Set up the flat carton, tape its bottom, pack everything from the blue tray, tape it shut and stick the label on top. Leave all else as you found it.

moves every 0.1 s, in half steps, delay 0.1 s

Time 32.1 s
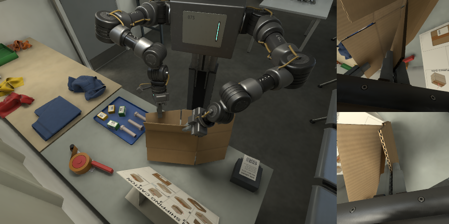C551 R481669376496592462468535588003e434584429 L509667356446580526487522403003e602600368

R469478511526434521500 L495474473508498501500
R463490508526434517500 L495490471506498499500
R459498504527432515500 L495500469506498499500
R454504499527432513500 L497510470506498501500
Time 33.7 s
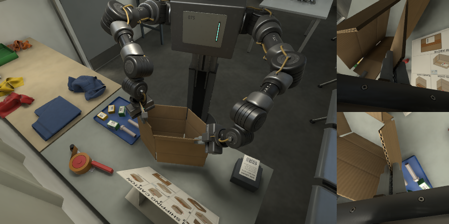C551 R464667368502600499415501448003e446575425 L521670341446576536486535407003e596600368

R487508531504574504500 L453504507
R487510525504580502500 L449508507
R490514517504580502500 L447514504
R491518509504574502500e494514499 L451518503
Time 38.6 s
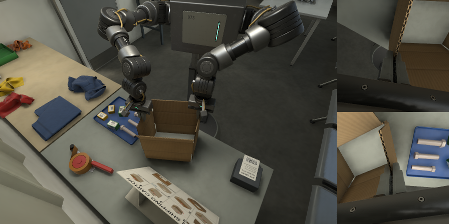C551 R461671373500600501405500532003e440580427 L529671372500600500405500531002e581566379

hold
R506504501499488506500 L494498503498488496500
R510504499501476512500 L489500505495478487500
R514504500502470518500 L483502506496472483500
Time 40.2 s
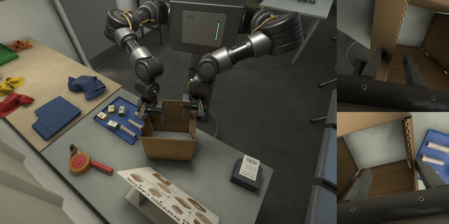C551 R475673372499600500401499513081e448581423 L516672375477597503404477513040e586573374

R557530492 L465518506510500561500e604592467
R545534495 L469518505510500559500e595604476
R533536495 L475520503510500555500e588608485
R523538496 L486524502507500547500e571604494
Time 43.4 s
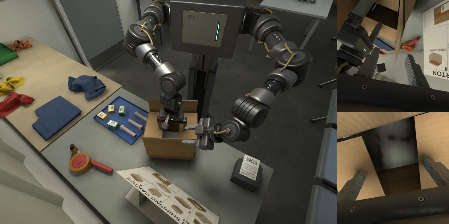C551 R496688369500600500401500513110e464593415 L508659339432564537480532407049e596599368

L499550506
L506556517500498498490
L508560523
L503558525500500500461
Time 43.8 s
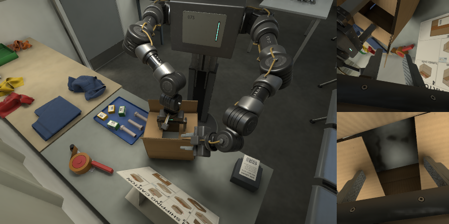C551 R496688369500600500401500513110e464593415 L507667339434565538488541410039e590603369

L500540516
hold
L500502500
L500508496
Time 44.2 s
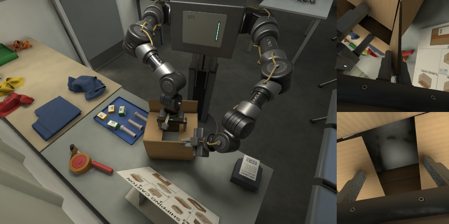C551 R496688369500600500401500513110e464593415 L507674343434564539488542410004e592608369

hold
hold
L501508506467500507500
L504504517439502510500e604496489
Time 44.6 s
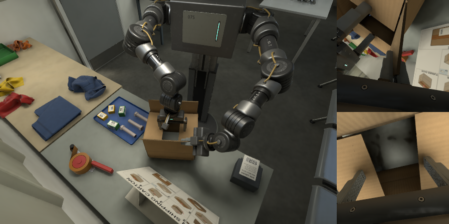C551 R496688369500600499401500513110e464593415 L507674343434564539489542410003e592608369

L505506525424502512500e610502492
L505512525424502512500e589502499
L506516523426502512500
L505520525426504512500
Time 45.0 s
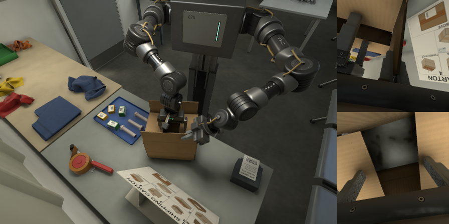C551 R496688369500600500401500513110e464593415 L507673348430571506488497401003e611606368

L505524525428504512500
R498498500 L504524523434504513500
R498460504492500503500 L502520514459504508500
R499418508483498504500
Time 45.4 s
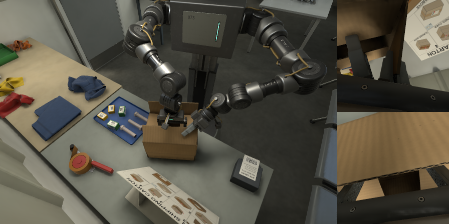C551 R496688369501600500401501513110e464593415 L508675354426560470490446416003e619612369

R499394512479498504500 L500510498
R498398520479500504500 L500510498500502502500
R500420538480500502500
R502446559480500502500e454446535
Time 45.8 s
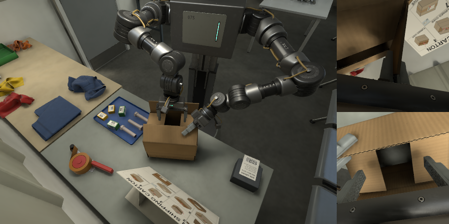C551 R496669372498599486401500513110e456579420 L508676354425558467490441420003e620614369

R499472580481500504500
R500490597481500504500
R501500603481500504500
R500510591482500502500
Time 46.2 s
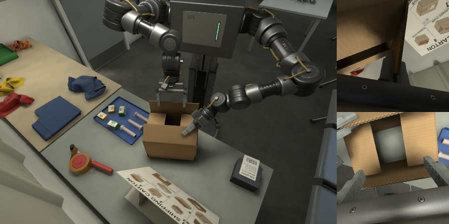C551 R496661391496595470401500513110e446569427 L508676354425558468489441420003e620614369

R496542536488500501500
R492570479
R488566442
R487544432
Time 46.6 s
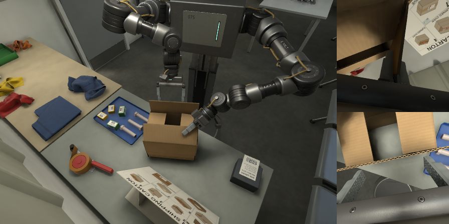C551 R495668397496593462401501513110e445575425 L508676354425558468490441420003e620614369

R489536434e503534490
R491540435
R491550437498502502500
R492554439
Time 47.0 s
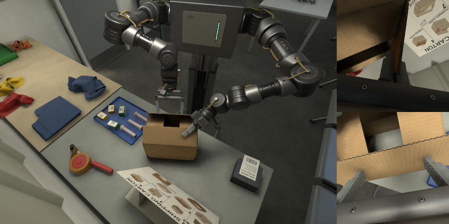C551 R493677385496593464401500512110e445584424 L508676353426557465491440420003e620614369

R491550455
R494536477 L499508510504506500519
R499522492 L504508515
L508508517508508499537
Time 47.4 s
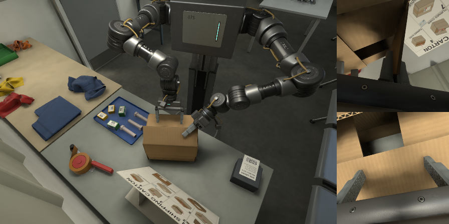C551 R493685377495593464401500512110e446591422 L509676353426557464492440420003e620614369

L505508529528506497500e500482498
L502510540549504493500e490470495
L501516548561502490500e482476496
R499512494 L500522554566502489500e486488497
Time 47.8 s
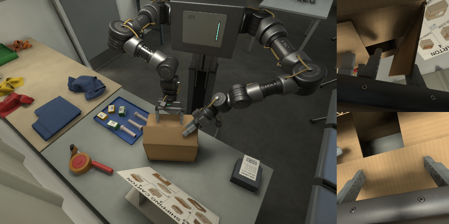C551 R493685377495593463401500512110e446591422 L510677358426563477490455411041e620612369

L501526548563502491500e484502498
L504528537561502490500
L504526519553502492500
L503524508543502493500
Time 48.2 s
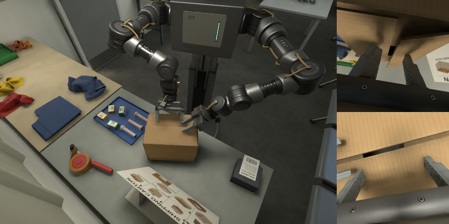C551 R493685377495593463401500512110e446591421 L510681367429570506488497401040e618611368

L500516504527502495500
hold
hold
hold
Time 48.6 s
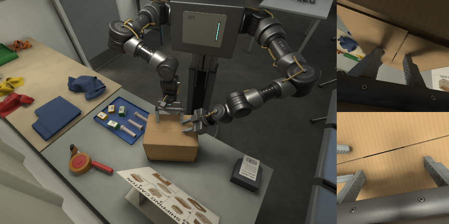C551 R493685377495593462401500512110e446591421 L510683368431569521487517402040e616613368

R501478512 L507484491
R503446525 L514462481
R505422533e494432515 L518448478
R504416535e498428518 L522448482
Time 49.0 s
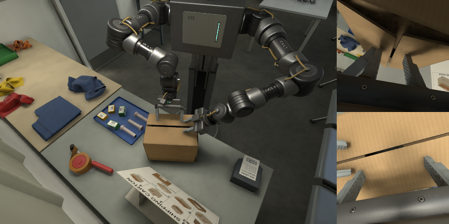C551 R493680379495593463401500513110e445587423 L511679367431569521487517402040e617611368

R496422536500502500500e485434525 L522446482
R480434534500506496495e470448533 L520446480
R444458534501518488500 L514448483
R408478536502530480491 L509452487498500500497
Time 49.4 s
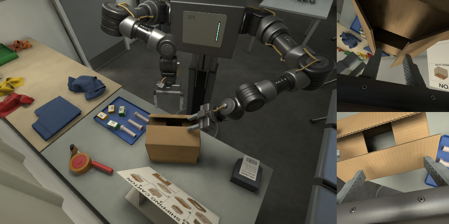C551 R492664386496592462401501514110e442574427 L516668363431569521487517402040e622604369

R387494540503538474500 L501462494490506497497
R379500541503540474496 L496474502481510494500
R381502540503538474500e394524611 L494484503471516491500
R383500538503538476496 L496492504465520490494
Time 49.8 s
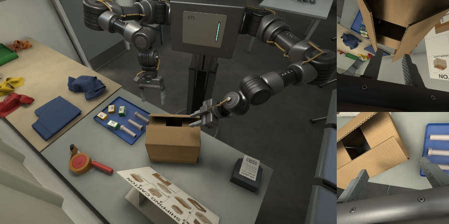C551 R470662393502593464409516538097e419577444 L517660361433572519484511402037e622597369

R383498538505538476500 L498494504463522488500e466450502
R383500538505538476496 L497498506463524486497
R381500538505538476500 L493496505463524486500
R381502540507538477495 L491498509463526486496
